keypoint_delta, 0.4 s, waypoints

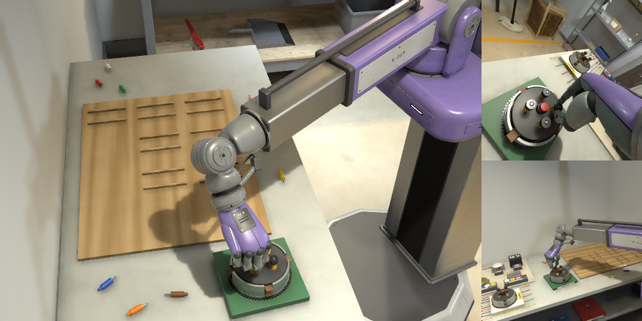R 27 899 709, 1 100 1, 55 1 -84, 0, tips 12 35 121, 17 61 122, 7 33 80, -8 30 72, -17 31 64. Base. Camera 1847, 0 67 74, 100 0 0

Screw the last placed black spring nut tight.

R501499501519500500481500497t506516494i501491497m500499494r500498494l500499495 B500500500
